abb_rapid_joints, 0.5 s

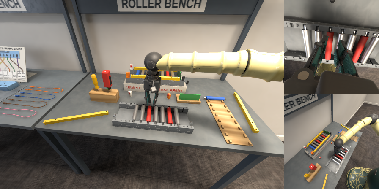R joints 110 21 80 106 108 83 -95, 638 98 112, 0 0 -100, -5 -100 0, 28. Torso joints 530. Base. Camera 134 22 543, 77 20 -61, 25 -97 0
MoveAbsJ [110.3,20.6,80.0,105.8,107.8,82.6,-94.7], vmax, fine, tool0;
g_MoveTo 28.0;
Set_torso [530.4];
Set_base [0.0,0.0,0.0];

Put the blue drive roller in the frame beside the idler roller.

MoveAbsJ [111.3,31.0,75.9,102.8,107.5,83.6,-82.3], vmax, fine, tool0;
